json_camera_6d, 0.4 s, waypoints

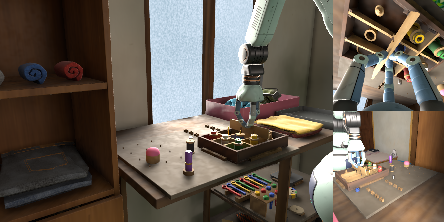R 297 48 975, 1 96 27, -84 15 -52, 0, tips 0 -10 146, 5 5 145, -5 5 146. Base. Camera 366, -2 -97 -23
{"arm": {"position": [0.297, 0.048, 0.975], "rotation": [0.540, 0.220, -0.813, -0.842, 0.151, -0.518], "gripper": 0.000, "thumb": [0.000, -0.010, 0.146], "index": [0.005, 0.005, 0.145], "middle": [-0.005, 0.005, 0.146]}, "base": [0.000, 0.000, 0.000]}

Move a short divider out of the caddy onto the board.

{"arm": {"position": [0.293, 0.028, 0.973], "rotation": [0.499, 0.225, -0.837, -0.867, 0.142, -0.478], "gripper": 0.030, "thumb": [0.000, 0.015, 0.129], "index": [-0.023, -0.013, 0.119], "middle": [0.022, -0.013, 0.120]}, "base": [0.000, 0.000, 0.000]}
